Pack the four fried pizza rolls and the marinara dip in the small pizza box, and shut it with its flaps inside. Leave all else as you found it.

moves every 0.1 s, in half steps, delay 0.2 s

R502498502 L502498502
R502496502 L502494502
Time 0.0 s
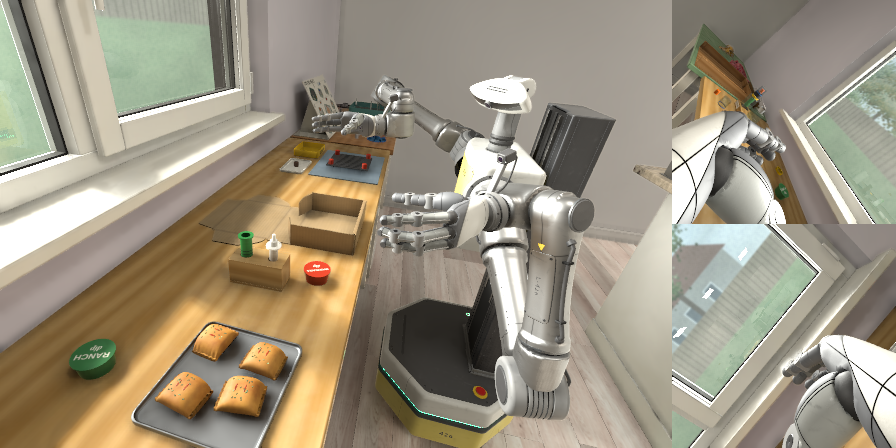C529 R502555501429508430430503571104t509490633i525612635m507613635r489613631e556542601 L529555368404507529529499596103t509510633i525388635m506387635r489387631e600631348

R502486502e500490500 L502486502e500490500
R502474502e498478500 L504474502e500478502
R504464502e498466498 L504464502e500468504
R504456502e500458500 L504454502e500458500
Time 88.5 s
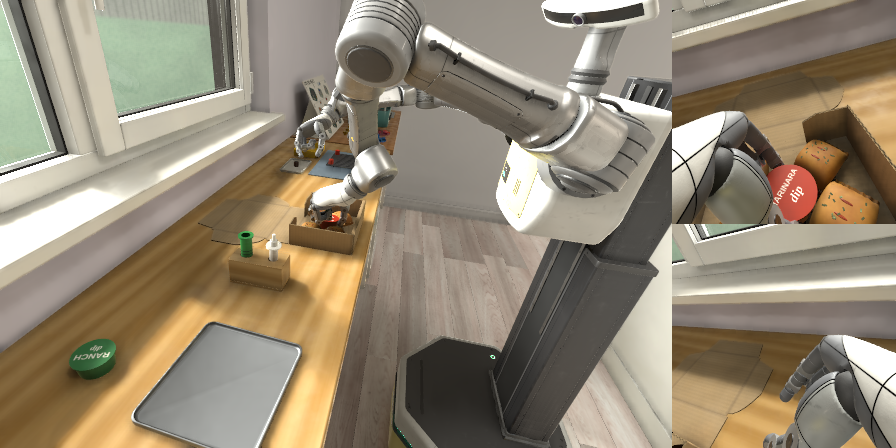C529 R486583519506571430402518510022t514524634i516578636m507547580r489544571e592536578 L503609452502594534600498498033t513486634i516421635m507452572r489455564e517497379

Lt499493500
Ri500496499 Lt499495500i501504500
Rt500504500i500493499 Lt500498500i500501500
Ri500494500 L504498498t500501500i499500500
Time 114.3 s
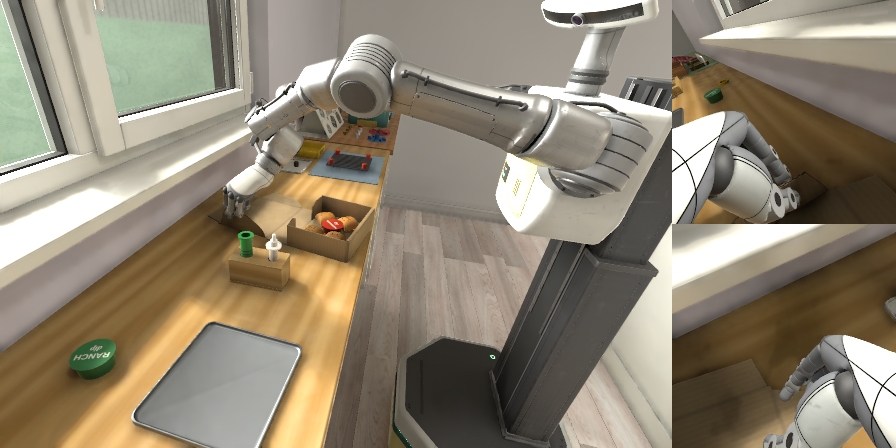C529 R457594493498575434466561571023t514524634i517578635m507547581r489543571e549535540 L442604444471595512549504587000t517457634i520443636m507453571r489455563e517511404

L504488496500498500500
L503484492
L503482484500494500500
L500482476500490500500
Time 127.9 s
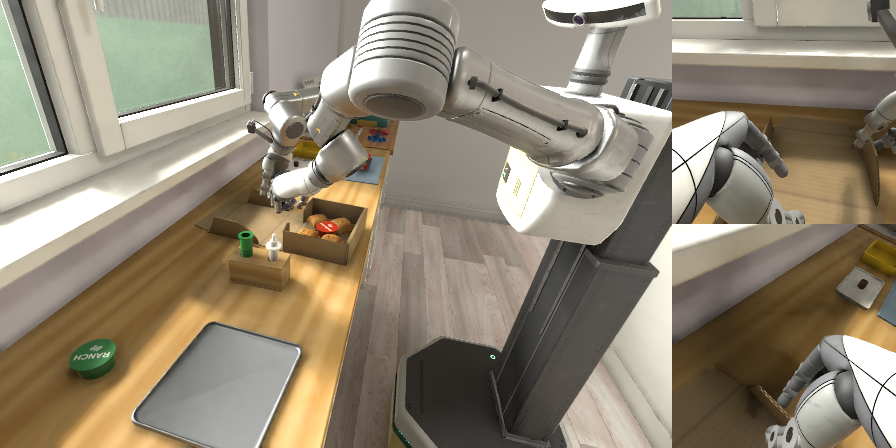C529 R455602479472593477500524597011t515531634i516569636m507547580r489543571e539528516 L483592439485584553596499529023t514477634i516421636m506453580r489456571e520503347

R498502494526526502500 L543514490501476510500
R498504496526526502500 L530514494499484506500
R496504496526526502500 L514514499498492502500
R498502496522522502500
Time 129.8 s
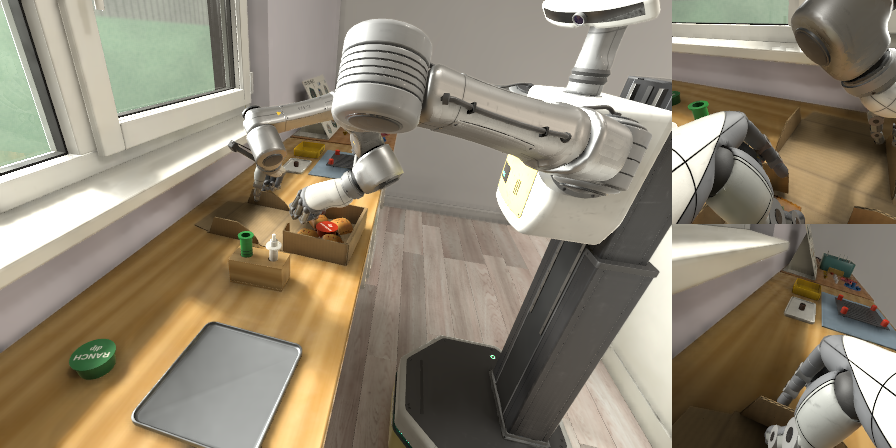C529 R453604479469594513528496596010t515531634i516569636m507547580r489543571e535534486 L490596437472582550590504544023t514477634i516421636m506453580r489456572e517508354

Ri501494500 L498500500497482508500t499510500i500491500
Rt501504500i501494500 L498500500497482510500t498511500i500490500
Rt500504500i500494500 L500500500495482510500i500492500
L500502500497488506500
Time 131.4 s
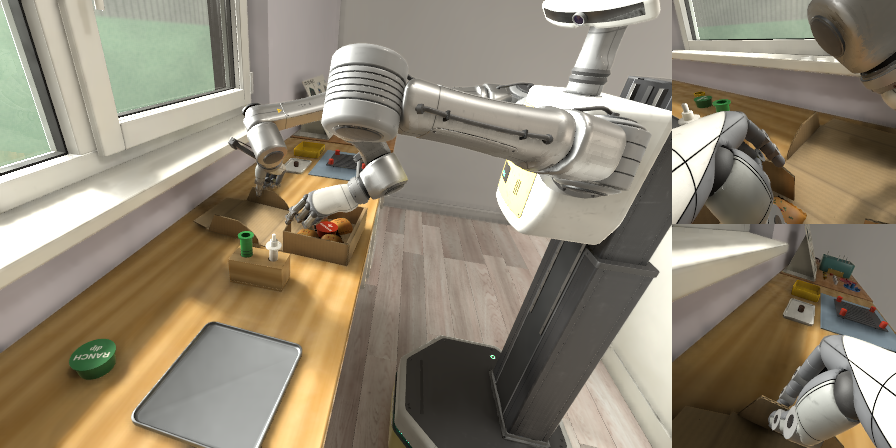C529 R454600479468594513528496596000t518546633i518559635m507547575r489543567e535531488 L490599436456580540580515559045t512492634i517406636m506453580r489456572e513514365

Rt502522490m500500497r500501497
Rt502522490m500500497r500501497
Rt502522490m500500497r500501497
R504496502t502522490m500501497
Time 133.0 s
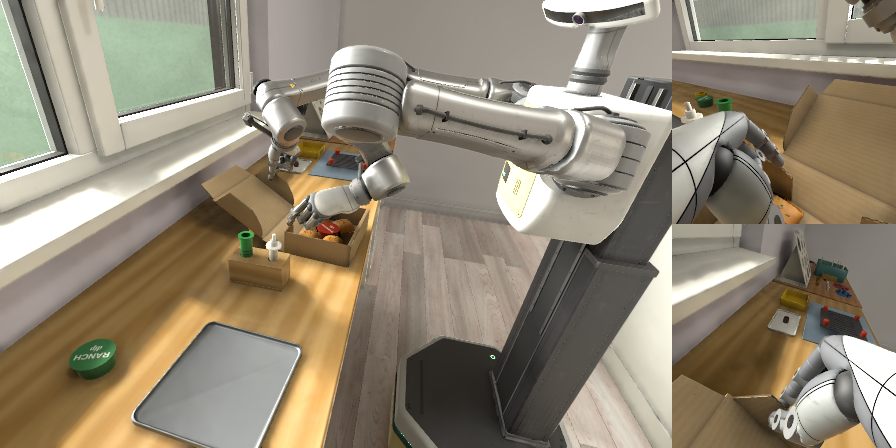C529 R469583475467594511527498596000t518546633i518559635m507548568r489547560e537514500 L490599435455580540579515559045t512492634i516406635m506453580r489456572e513514365

R578472477496500498500t502521491e515444513
R577478480496502498500t502521490e515450507
R567480482t502521491e512462503 Li501500500
R553482486t502521491e508478501 Li501499500r500501500
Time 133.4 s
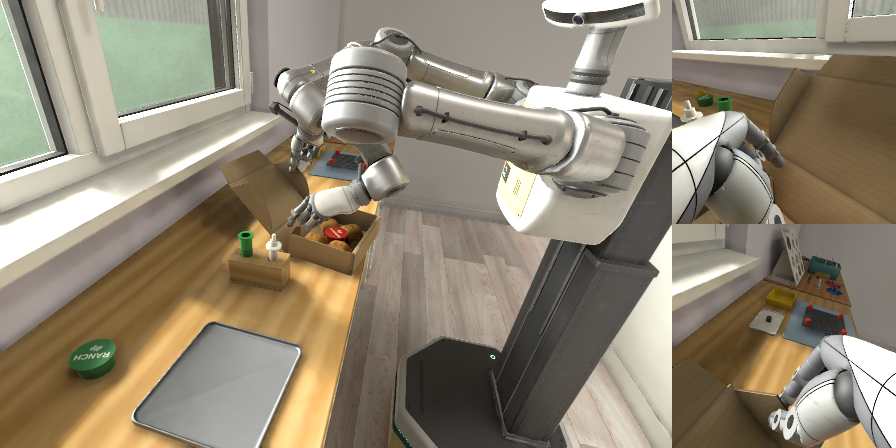C529 R482578470466594509527500596000t518546633i519559635m507548568r489547560e541501504 L490600435456580540580515559045t512492634i515407636m506453580r489456572e513514365

R541486489t502521491e508478495
R533488491t502521491e509472491
R527486492t502521491e507478491
R522486494t502521491e504490498
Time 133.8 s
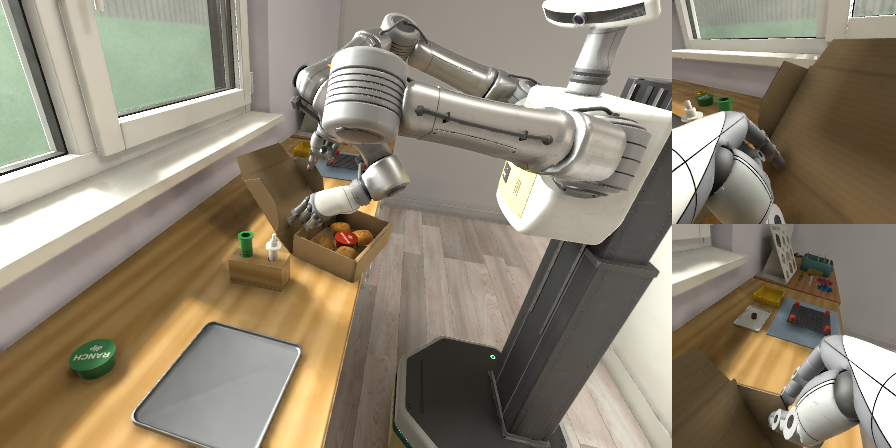C529 R493575468466594509528501596000t518545633i519559635m507548567r489547560e543494503 L490600435456580540580515559045t512492634i516407636m506453580r489457572e513514365

R514490499t502521491e502496500 Lt500501500i500500499
Rt502521491 Lt500496500i500505500m500500499r500499499
Rt502521491 Lt500501500i500498500m500500501r500499500
Rt502521491 Lt500501500m500500501
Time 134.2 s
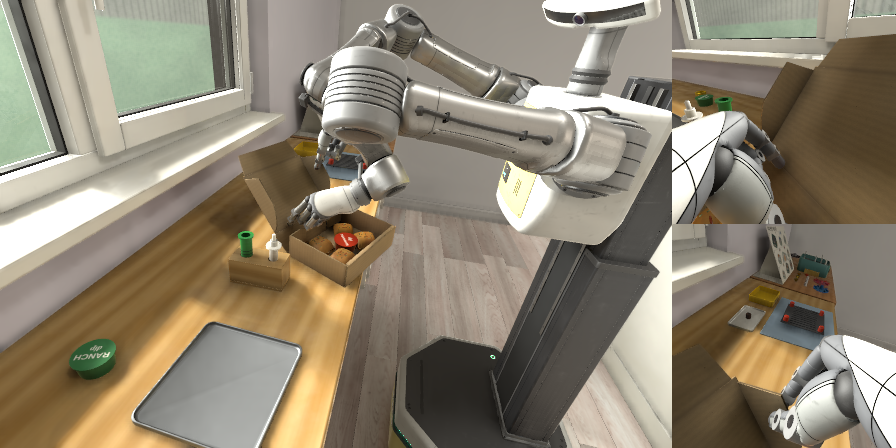C529 R496573467467594509528501596000t518545633i519559635m507548567r489547560e544492503 L490599435456580540580515559044t512492634i516408635m506453580r489457571e513514365

Rt503521491
Rt503521491 Li500496500r500501500
Rt503521491
Rt503521491
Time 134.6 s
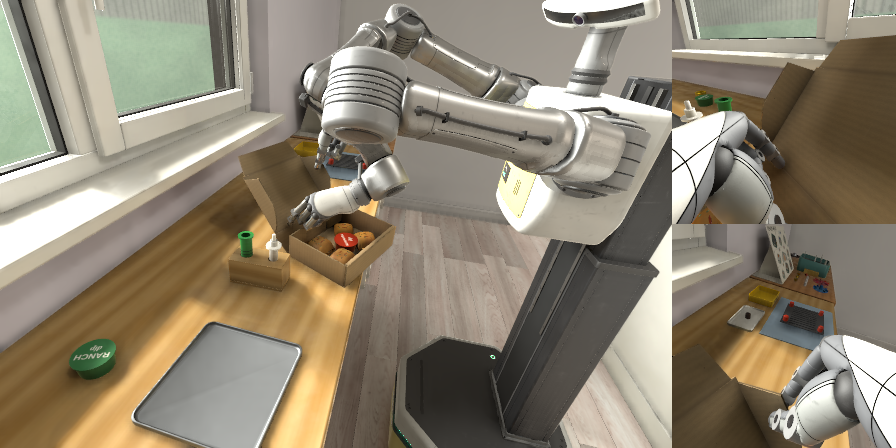C529 R496573467467594509528501596000t518545633i519559635m507548567r489547560e544492503 L490600435456580540580515559045t512492634i516406635m506453581r489457571e513514365

Rt503520492i503478490
R498502504500504500500t503518493i503480491 L502494500
R493510511500510498500t503517493i503481492 L504488498
R486520519502518498500t502516493i503482492 L503474494
R478528526504524498500t503515494i502482492e486528479 L503460488
R476532530506528498500t502513495e488526471 L502446482i500501500
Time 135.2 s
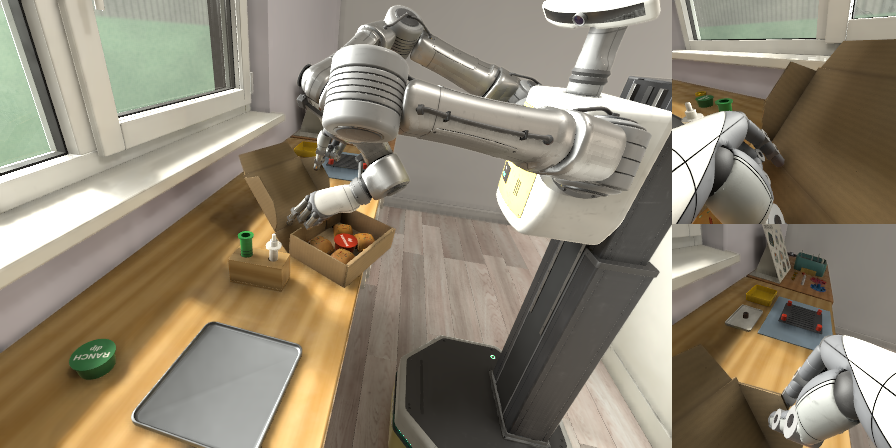C529 R495575468468594511533500594000t518546633i522559636m507548567r489547560e543495502 L490598435456580540580515559046t512492634i516405635m506453581r489457571e514512364

R479532534506528500500i503483493e486534477 L500438478i500502500
R486530543504528500500 L497444482
R493530555502526500500 L491456489e516464477
R498532568500524502500i503484493 L487468493
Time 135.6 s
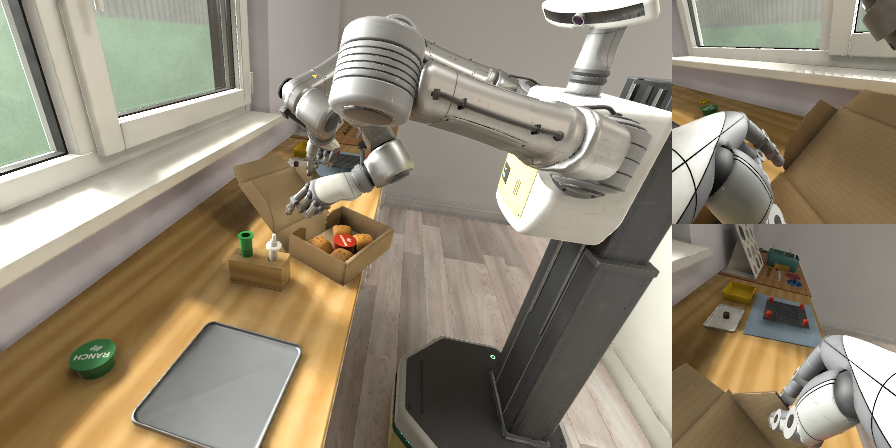C529 R489583476474594522554496584000t518545633i518559635m507548567r489547560e540501499 L490585430456580540580514559046t512492634i516406635m506453581r489457571e517503357

R502530572500524502500 L486476495
R504526576500520502500 L484482499500504498500
R502522578500516500500 L480486502500508494500
R500516576500512500500 L478490504499514492500
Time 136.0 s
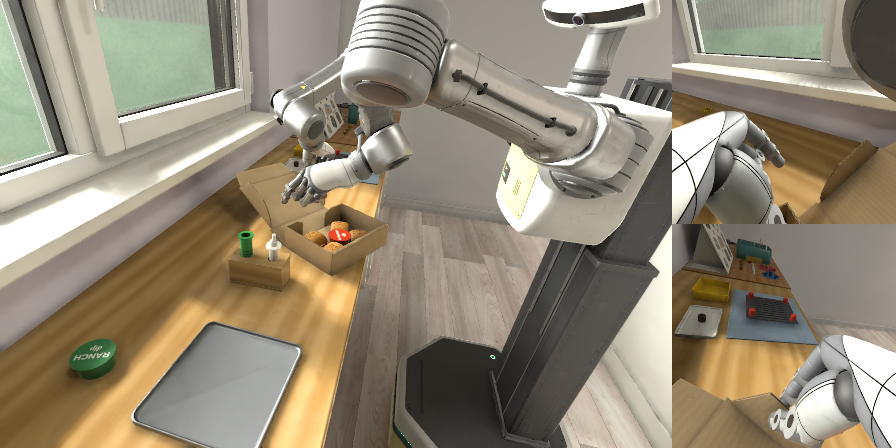C529 R489589489477594525567496574000t518545633i518559635m507548567r489547560e540507508 L487581429456580540580514558046t512492634i516406635m506453581r489457571e520499353

R494514571502508500500 L474492506499518492500
R474510550502498502500 L475496508499518492500
R452508528500488502500 L473496508501518490500
R436506505500480500500 L472496506501520490500
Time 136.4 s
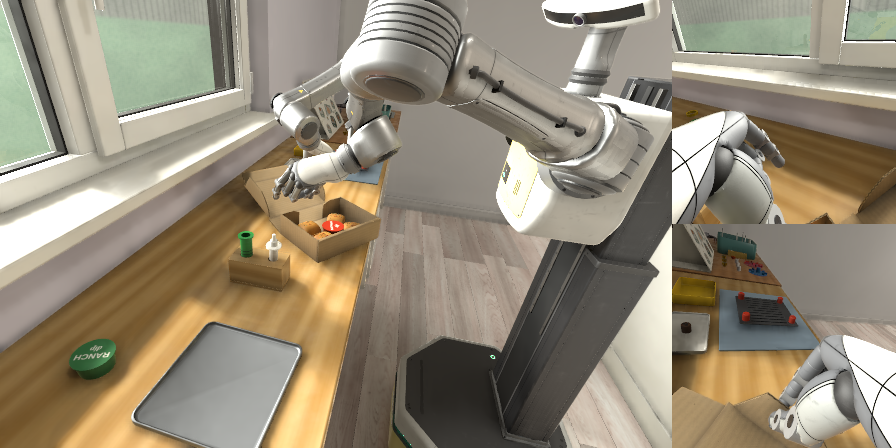C529 R488593505479594527572496569000t518545633i518559635m507548567r489547560e541510515 L482579430465583544586510550046t512492634i516406635m506453581r489457571e522497347

R429504488500474500500 L474496504499520490500
R427502470500470502500 L474496506499520490500
R430500458500468502500 L475496508501520490500
R435500447500468502500 L475496508501518490500
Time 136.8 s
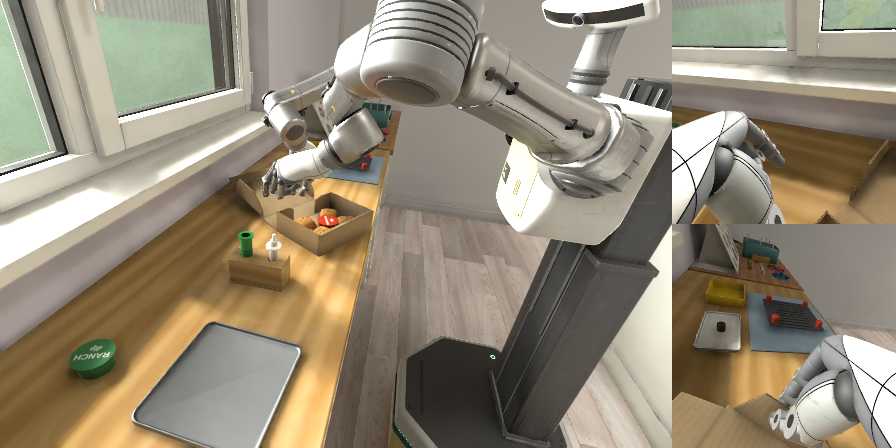C529 R471595504475594522558496581000t518545633i518559635m507548567r489547560e538515507 L475579432480586548594502535046t512492634i516406635m506453581r489457571e524497342

R443500443500468504500 L475496508499518492500
R453502440500468504500 L475496508499518492500
R459502443500468502500 L475496508501518492500e496504502
R472502454500474502500 L481496508501514492500
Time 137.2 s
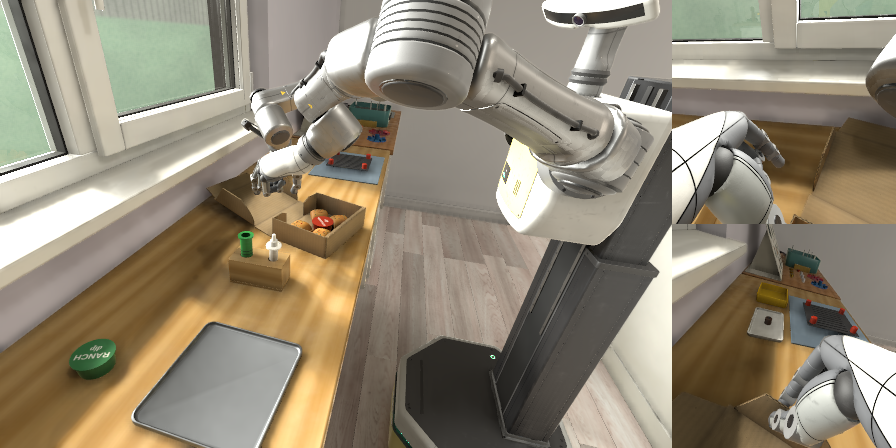C529 R459595495471594517541496591000t518545633i518559635m507548567r489547560e536520495 L471579434491587549597496523046t512492634i516406635m506453581r489457571e524497341

R483500467500484502500 L489496507502510496500
R495498482500492502500
hold
hold
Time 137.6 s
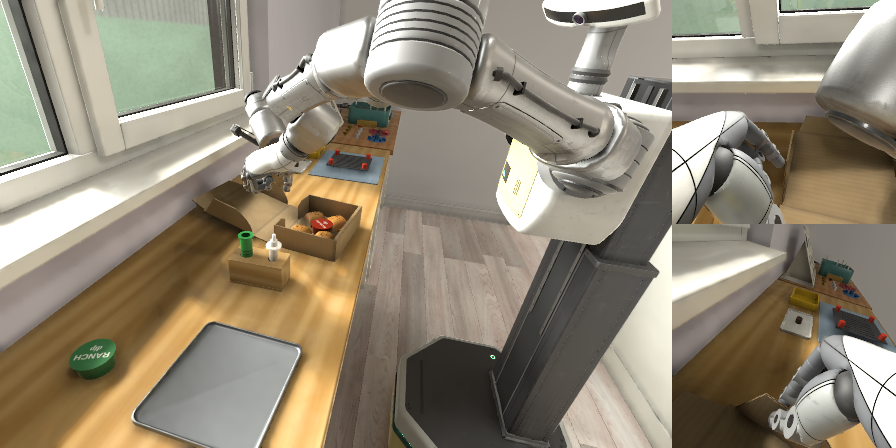C529 R453596486469594513527495596000t518545633i518559635m507548567r489547560e536521489 L467578435500586550599492514046t512492634i516406635m506453581r489457571e524498341

hold
L502498500
Rt502512495
hold
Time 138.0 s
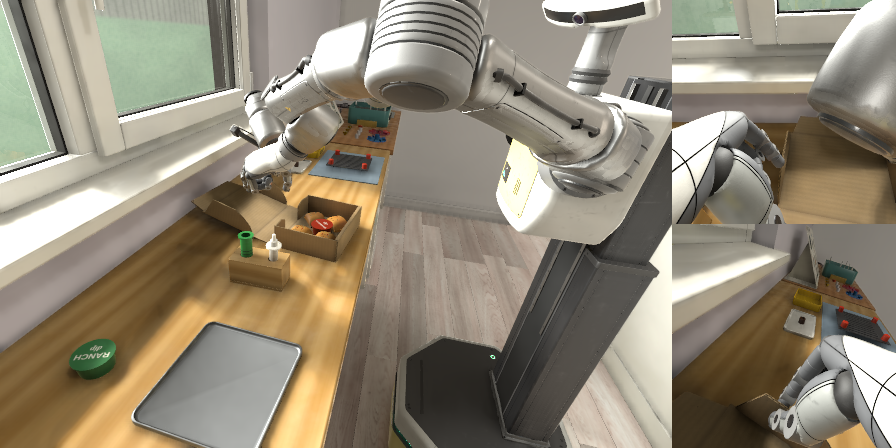C529 R453596485469594513526496596000t518545633i518559635m507548567r489547560e536521489 L467578435500586550599492514046t512492634i516406635m506453581r489457571e524498340

hold
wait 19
R502502498 L498498500498504498500
R499504492 L492498501498506498500
R497508486 L484498499500510496500
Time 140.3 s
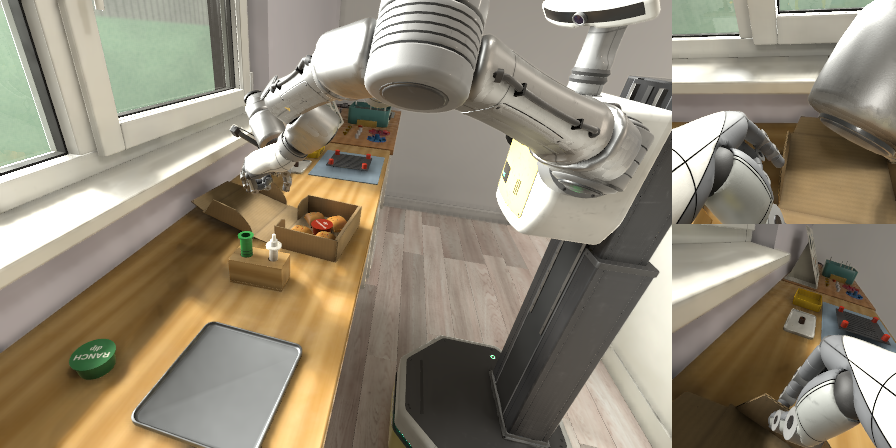C529 R453596485469594513526496596000t518545633i518559635m507548567r489547560e536521489 L466578435501587550599491513046t512492634i516406635m506453581r489457571e524498340

R497510482 L478498498500514496500
R497512486 L476498496500516496500
R497514490 L478498498500516496500
R498514498 L482496498500512496500
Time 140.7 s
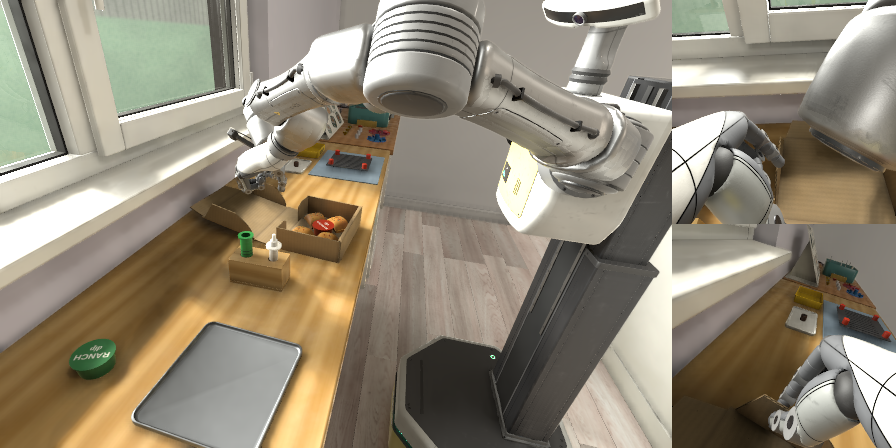C529 R452598482469594513526496596000t518545633i518559635m507548567r489547560e536526484 L462578435507587549599489506046t512492634i516406635m506453581r489457571e523501339

R500510500 L488496499500508498500
L494496500
L500498502500502500500
R504498502
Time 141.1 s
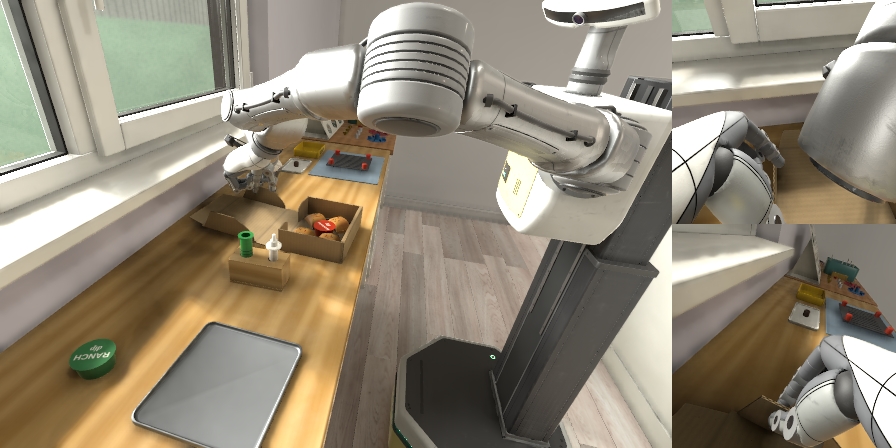C529 R451601481469594513526496596000t518545633i518559635m507548567r489547560e536529482 L459578434513587548599486498046t512492634i516406635m506453581r489457571e522505339

hold
hold
hold
hold
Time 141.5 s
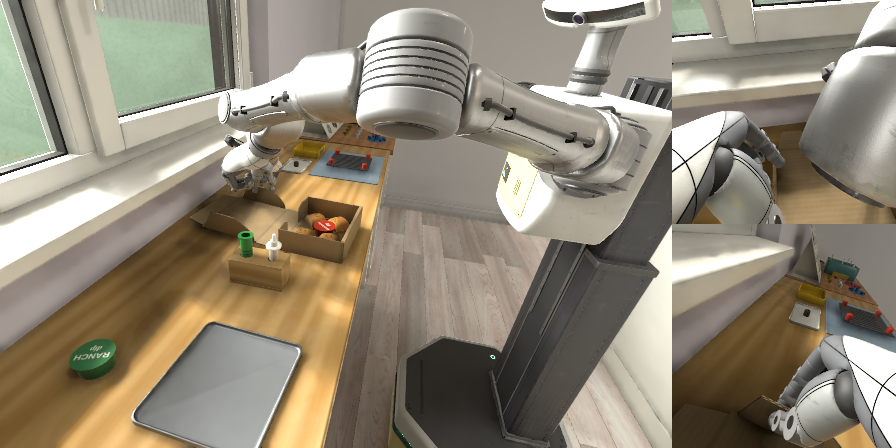C529 R451601481469594513526496596000t518545633i518558635m507548567r489547560e536529482 L459578434514587547599486497046t512492634i516406635m506453581r489457571e522505339

Rt502510497i502488496 L504502504t499503500i500497500
Rt501503499i501496499 L504506506t499504500i500496500
Rt500499500i500501500 L504508506
L504506506
R506498501t500499500 L504504506
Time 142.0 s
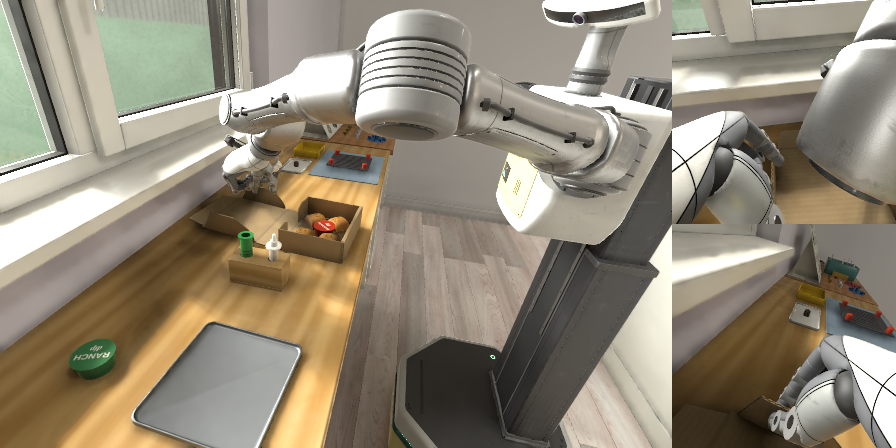C529 R450601481468594513526496596000t517543634i518560635m507548567r489547560e536529482 L459580434514587548599486497051t511495634i516403635m506453581r489457571e522506339

Ri500501500
Rt500497500i500503500
Rt499491500i499508500m500499503r500499503
Rt498490500i498508500m500499505r500499506
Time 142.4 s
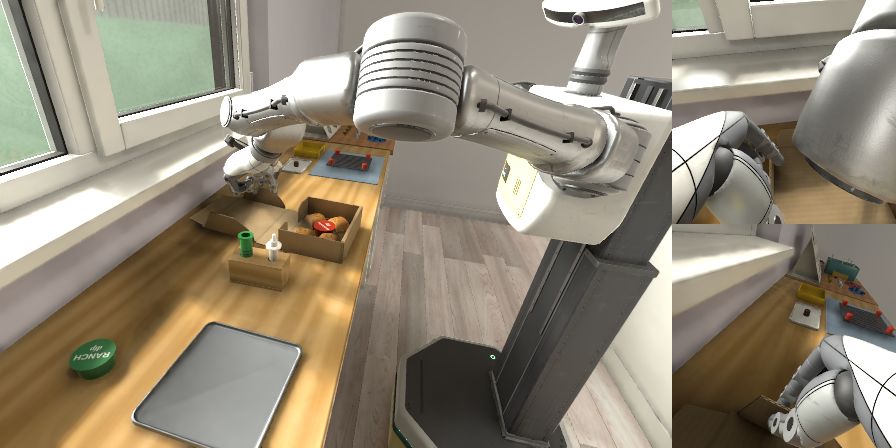C529 R451601481468594513526496596000t517542634i518561635m507548567r489547560e536529482 L459580435514587547599486497051t511496634i516403635m506453581r489457571e522506340

Ri499505500m500497506r500499506
Rm499500507r500499506
Ri500501500r500498504
Rm500501505r500498504e498520502
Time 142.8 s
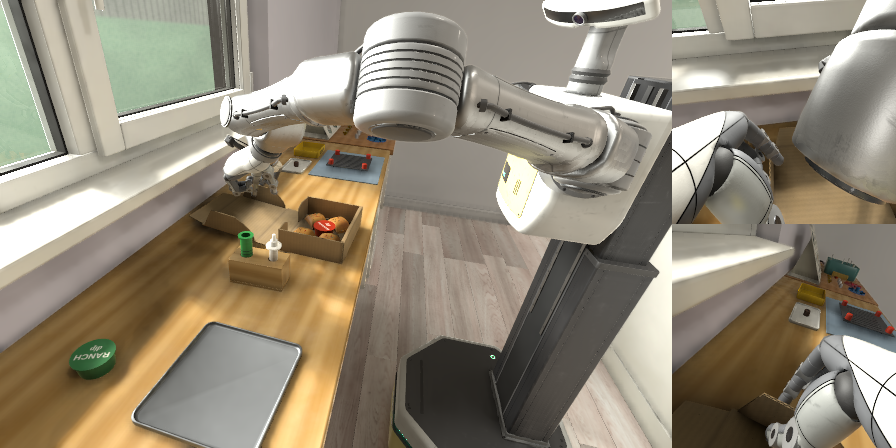C529 R451601481468594513526496596009t516532634i517569635m507546576r489545568e536529482 L459580435514587547599486497051t511496634i516403635m506453581r489457571e522506340

R504498502m500500502r500499502e499526508 Le499500506
Rm500500502e499528508
Rm500500502e500524504
Re500526504
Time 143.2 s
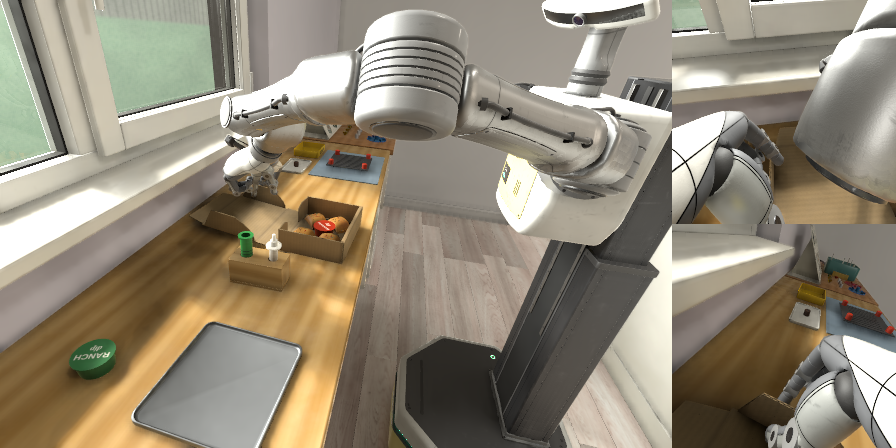C529 R451601481468594513526496596010t516532634i517570635m507547579r489543571e536531484 L459580435514587548599486497051t511496634i516403635m506453581r489457571e522505340

Re500526504
Re500526506
Re500526506
Re500526506
Re500526506
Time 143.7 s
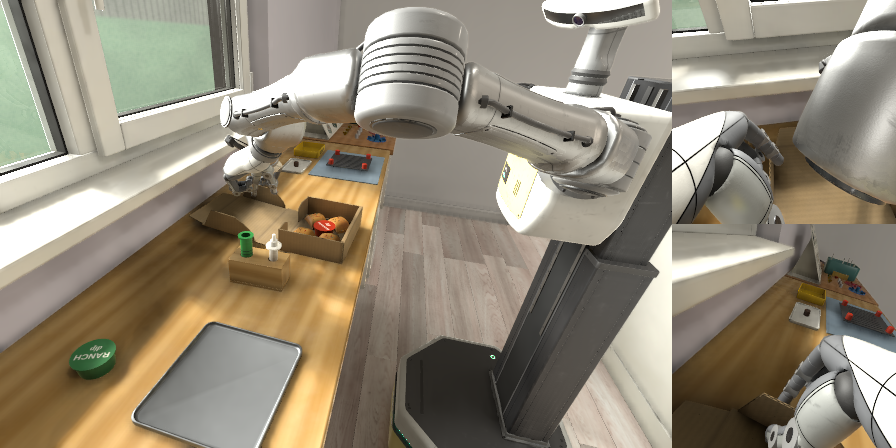C529 R451601481468594513526496596010t516532634i517570635m507547580r489543571e536531484 L459580435514587548599486497051t511496634i516403635m506453581r489457571e522505340

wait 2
L506498501
L519500506500500496500
L535502515497500488500
L562506527494502480500
L585510537492502475500
